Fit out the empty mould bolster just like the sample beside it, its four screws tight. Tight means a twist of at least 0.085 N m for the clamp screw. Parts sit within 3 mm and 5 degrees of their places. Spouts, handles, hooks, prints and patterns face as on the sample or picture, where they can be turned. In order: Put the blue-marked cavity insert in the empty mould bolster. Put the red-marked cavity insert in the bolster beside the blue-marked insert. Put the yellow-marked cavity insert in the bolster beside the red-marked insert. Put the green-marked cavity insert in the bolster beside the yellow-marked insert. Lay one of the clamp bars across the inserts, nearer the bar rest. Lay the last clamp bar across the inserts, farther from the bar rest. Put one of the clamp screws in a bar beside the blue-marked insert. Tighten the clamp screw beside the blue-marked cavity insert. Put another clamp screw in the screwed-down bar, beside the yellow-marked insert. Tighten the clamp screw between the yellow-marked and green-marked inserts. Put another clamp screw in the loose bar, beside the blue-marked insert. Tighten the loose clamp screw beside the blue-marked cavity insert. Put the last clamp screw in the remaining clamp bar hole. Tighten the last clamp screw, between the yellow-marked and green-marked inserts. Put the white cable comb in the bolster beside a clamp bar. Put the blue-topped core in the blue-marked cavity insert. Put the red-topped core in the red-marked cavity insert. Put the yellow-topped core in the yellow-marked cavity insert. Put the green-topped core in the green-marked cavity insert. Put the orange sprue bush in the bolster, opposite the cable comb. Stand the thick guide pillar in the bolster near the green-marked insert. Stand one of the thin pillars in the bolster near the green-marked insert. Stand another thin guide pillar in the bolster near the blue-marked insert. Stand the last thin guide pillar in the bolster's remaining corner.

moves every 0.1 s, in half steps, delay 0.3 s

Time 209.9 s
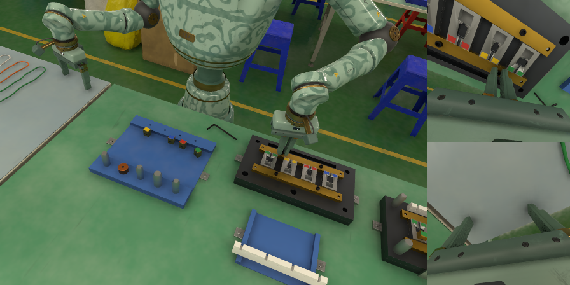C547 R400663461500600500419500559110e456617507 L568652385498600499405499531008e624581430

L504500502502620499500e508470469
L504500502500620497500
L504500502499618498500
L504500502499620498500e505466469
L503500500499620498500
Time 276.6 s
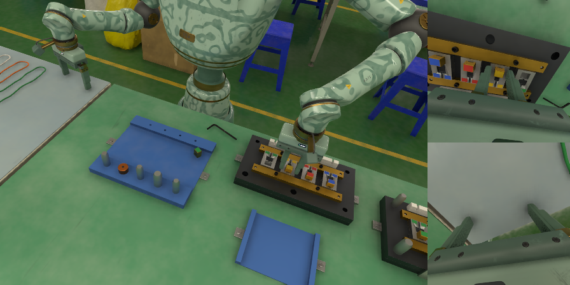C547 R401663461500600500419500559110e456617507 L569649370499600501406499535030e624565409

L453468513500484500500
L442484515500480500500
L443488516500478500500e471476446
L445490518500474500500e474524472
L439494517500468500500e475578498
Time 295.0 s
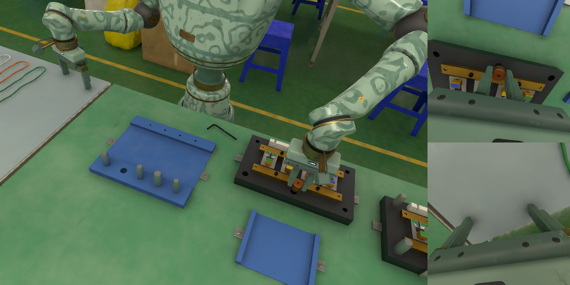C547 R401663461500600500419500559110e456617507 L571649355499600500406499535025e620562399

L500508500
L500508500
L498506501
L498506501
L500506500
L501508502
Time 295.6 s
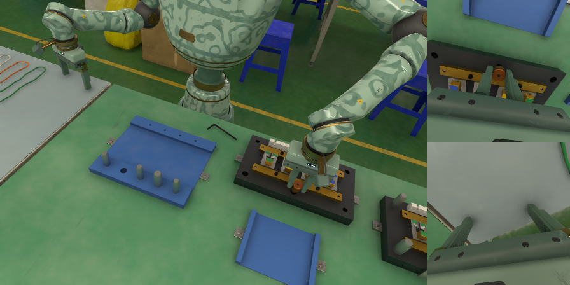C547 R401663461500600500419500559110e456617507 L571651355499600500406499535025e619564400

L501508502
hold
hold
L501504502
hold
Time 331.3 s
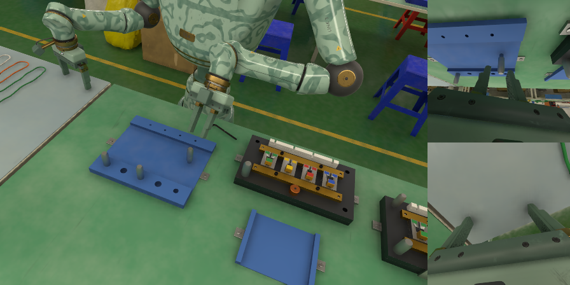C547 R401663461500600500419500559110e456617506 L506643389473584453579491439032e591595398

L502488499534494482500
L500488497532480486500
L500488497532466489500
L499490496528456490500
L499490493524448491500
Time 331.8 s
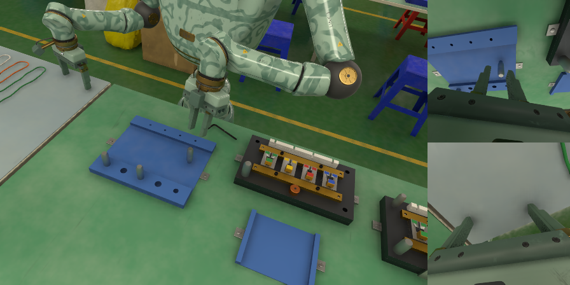C547 R401663461500600500419500559110e456617506 L506640389489598482578497438032e584591389

L498492491516438494500
L497492490510432497500
L497494490504424499500
L495496488500420500500
L495496488498416501500e495498497
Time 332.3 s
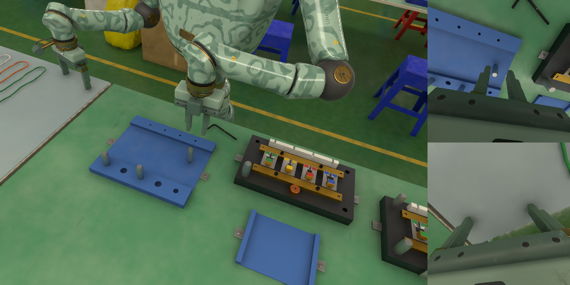C547 R401663461500600500419500559110e456617506 L505637386500600499599500485032e578588385

L495498488498412501500e496500498
L498500488500410500500e496498498
L497500490500408500500e497498497
L497502490498408501500
L497504490498408501500
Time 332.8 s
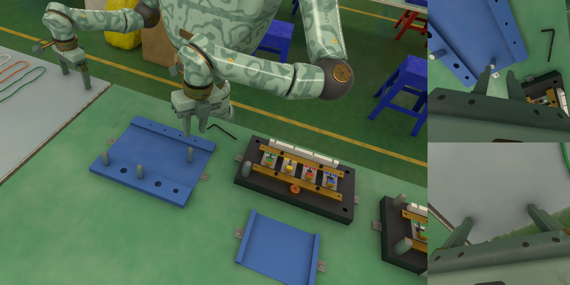C547 R401663461500600500419500559110e456617506 L504637383500600499580500560032e576587383

L496504493500408503500
L498504494500408503500
L499504493500412500500
L498506494500414500500e497504503
L497506497498418501500
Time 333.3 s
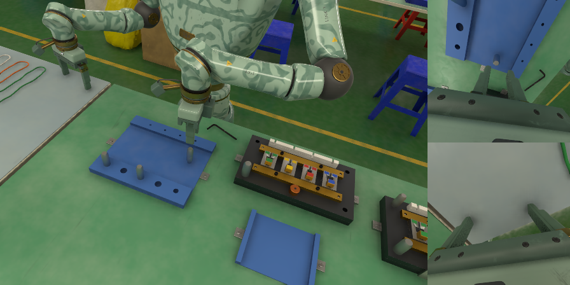C547 R401663461500600500419500559110e456617506 L503638381500600499506501600032e576586382

L500506497498422501500
L500506497500426500500
L499506498500432500500
L497506500498440501500
L500506500498446501500e501508504
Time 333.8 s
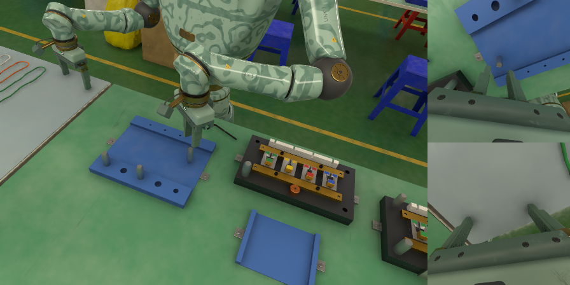C547 R401663461500600500419500559110e456617506 L503640379501600499436501577032e575586383

L500506500501452502500
L500504500503462503500
L500502500501478502500
hold
hold
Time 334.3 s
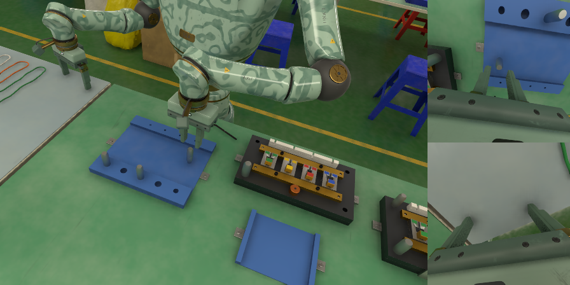C547 R400663461500600500419500559110e456617507 L502641379500600500407500538032e575587383

L500518503
L498540504501502502500
L498550504
L501550502
L501540502
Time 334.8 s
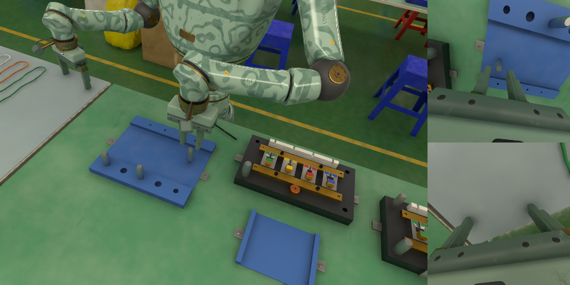C547 R401663461500600500419500559110e456617507 L502646380500600501406499535032e575589385

L500524500
L500510500
hold
hold
hold
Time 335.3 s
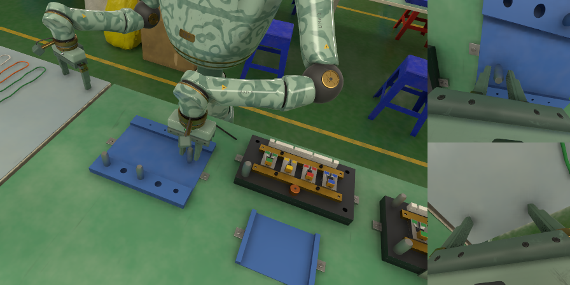C547 R401663461500600500419500559110e456617507 L502655380499600501407499535032e574593388

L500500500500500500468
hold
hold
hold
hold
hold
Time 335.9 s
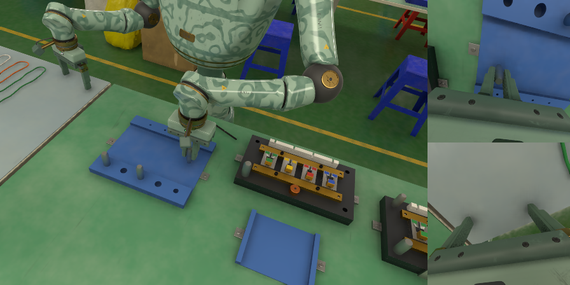C547 R401663461500600500419500559110e456617507 L502655380499600501407499535017e574593388

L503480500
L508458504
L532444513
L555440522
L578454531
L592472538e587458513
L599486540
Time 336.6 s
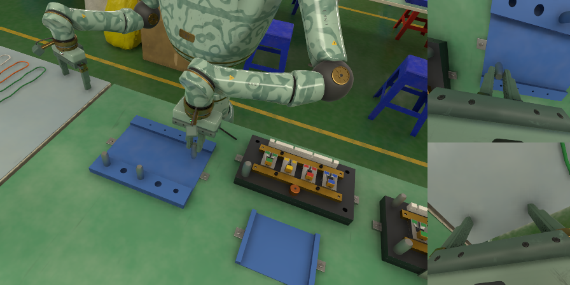C547 R400663461500600500419500559110e456617507 L508644382499600500407499535018e582587385

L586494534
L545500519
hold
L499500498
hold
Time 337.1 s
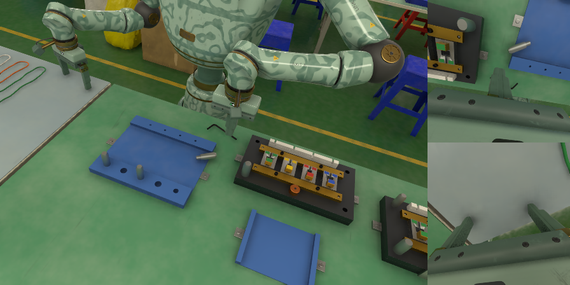C547 R401663461500600500419500559110e456617506 L529640390499600501406499535000e602576389

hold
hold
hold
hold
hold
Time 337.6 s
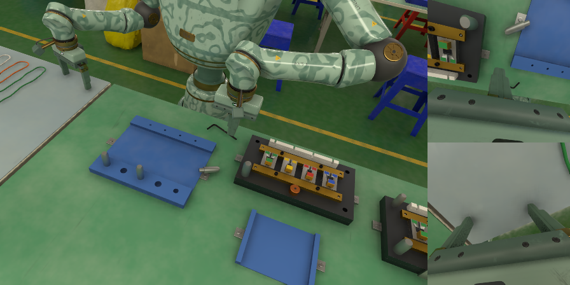C547 R401663461500600500419500559110e456617506 L529640390499600501406499535000e602576389

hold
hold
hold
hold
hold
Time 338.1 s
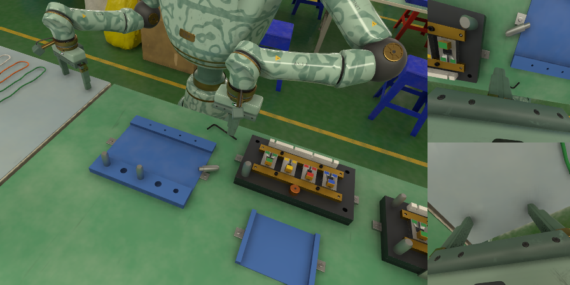C547 R401663461500600500419500559110e456617506 L529640390499600501406499535000e602576389

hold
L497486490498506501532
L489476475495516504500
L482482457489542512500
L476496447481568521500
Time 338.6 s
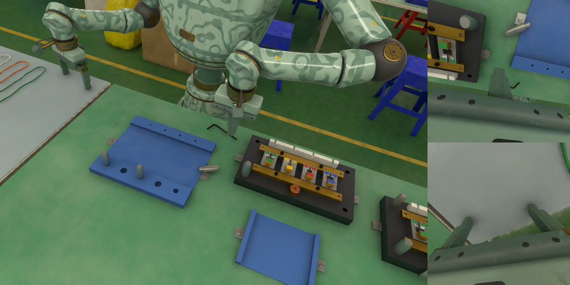C547 R401663461500600500419500559110e456617506 L529639389499600501407499537010e602575388

L475518448478584526500
L478538458478588526500
L484546472478580524500
L488544486481564521500
L496540495489540512500
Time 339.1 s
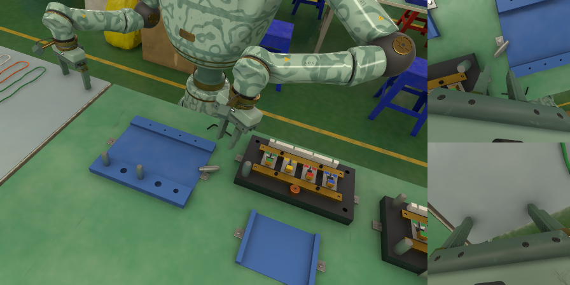C547 R401663461500600500419500559110e456617506 L523641377478597492446494584032e606572390

L500536500494518505500
L500526500
L500512500
hold
hold
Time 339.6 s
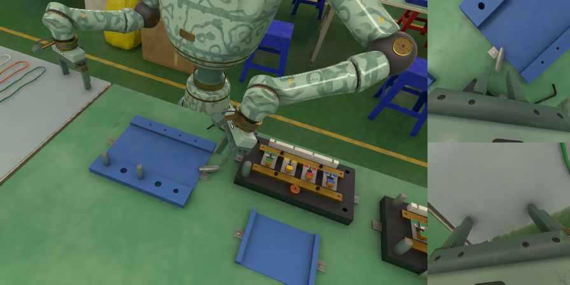C547 R401663461500600500419500559110e456617506 L522651375465593492477499597032e607574392

L498500501
hold
L500502500
L496514498
L490528498
L487534498
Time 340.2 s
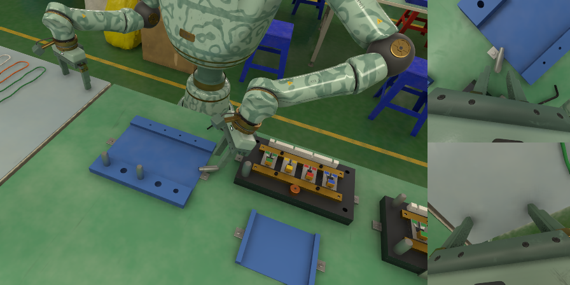C547 R401663461500600500419500559110e456617506 L521652375465593492476499597032e607575393

L489534499
L490526501
L494516500
hold
hold
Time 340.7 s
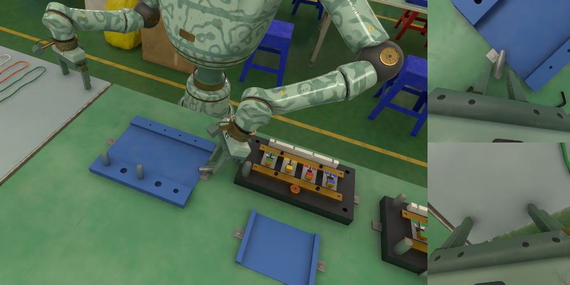C547 R401663461500600500419500559110e456617506 L519660374465594492476499597032e603581394

hold
hold
L500500500500500500468
hold
hold
hold
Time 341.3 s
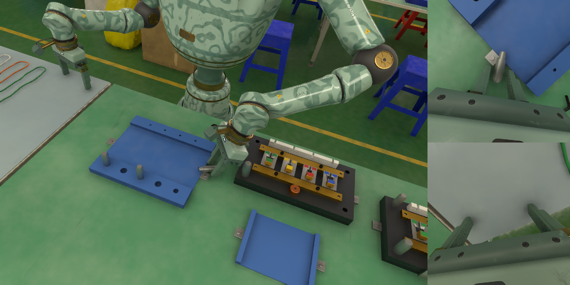C547 R401663461500600500419500559110e456617506 L518661374465593492476499597030e603582394

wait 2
L500480500499502498500
L500464500496506495500
L502464499489512491500
L503476497481518484500
L502482496479522481500
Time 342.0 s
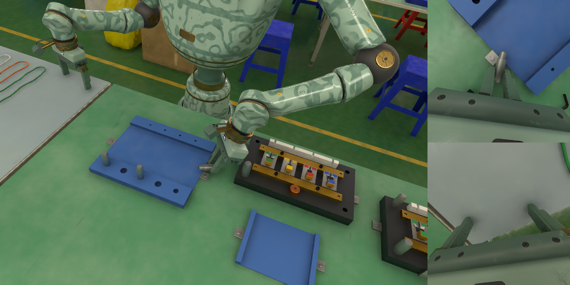C547 R401663461500600500419500559110e456617506 L518657374467594492478501598017e603580393

L502486496478524480500
L502488499478524480500
L500488500478524480500
L497488500479524481500
L497490500479524481500
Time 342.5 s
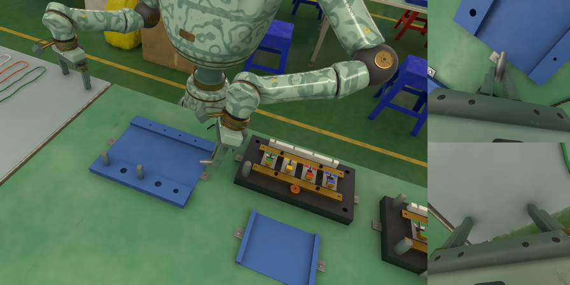C547 R401663461500600500419500559110e456617506 L519653373480596479500522598017e600581391

L496492501479524481500
L494492502476524481500
L493492501476522481500
L493492501478522480500
L493492504479524481500
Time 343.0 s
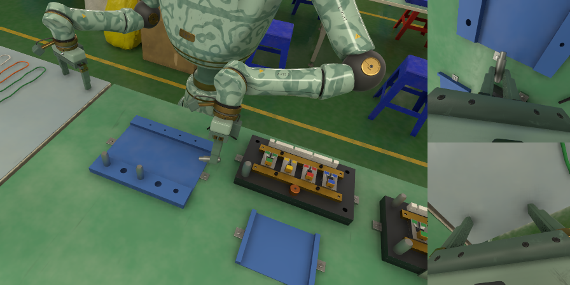C547 R401663461500600500419500559110e456617506 L518650373490592462527539588017e595586391

L491494502479524481500
L493494501478522480500
L491494502476522481500
L493494504477524482500
L493494504479524481500
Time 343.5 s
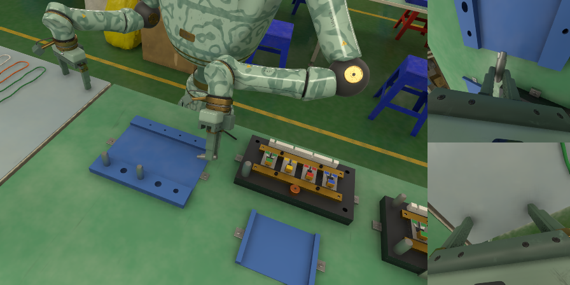C547 R401663461500600500419500559110e456617506 L516649373496584445553548570017e589591392

L491494502478524480500
L488496502478522480500
L490496503479522481500
L488494505479524481500
L490494503477524482500
